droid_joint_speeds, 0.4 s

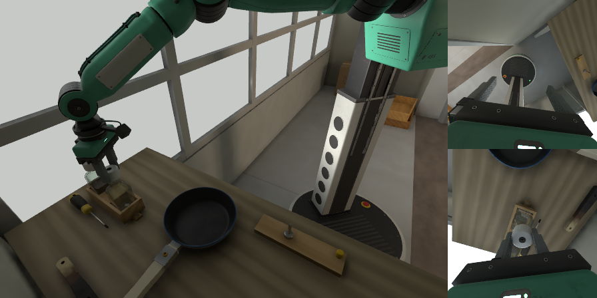R joints 47 97 -109 42 145 -58 -147, 126 -964 161, -2 -2 -100, 97 -26 -2, 41. L joints 165 -2 -133 124 -14 45 -124, 348 -2 460, 0 0 -100, 0 -100 0, 110. Torso joints 774. Base. Camera 645 -724 542, -81 12 -57, 19 98 -6

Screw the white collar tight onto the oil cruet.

[0.01, 0.11, 0.16, 0.11, -0.21, -0.03, 0.10, 0.72, 0.00, 0.01, -0.01, 0.01, 0.00, -0.01, -0.01, 0.00, 0.000, 0.000, 0.000, 0.000]
